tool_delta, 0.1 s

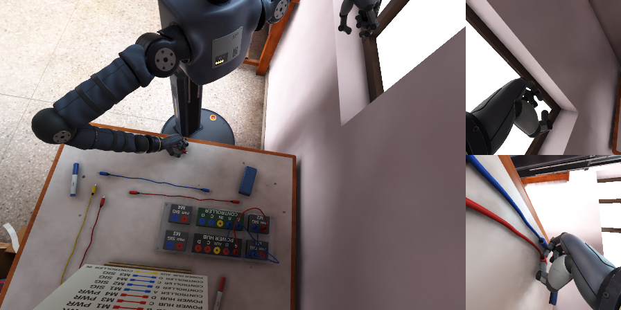R -53 1042 402, 64 70 -33, 46 -1 89, 2, tips 18 35 106, 19 59 108, 6 44 70, -10 40 62, -21 40 56. L 412 457 546, 31 87 -39, -54 50 67, 12, tips 17 -28 106, 17 -66 108, 6 -43 74, -10 -40 66, -21 -39 60. Base. Camera 1044, 15 92 36, 99 -16 0

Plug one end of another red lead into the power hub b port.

R495498495501500500499t502515491i503483490m500500497r500500497l500500499 L501500500500500500501t500500500i500500500m500500500r500500500l500500501 B500500500
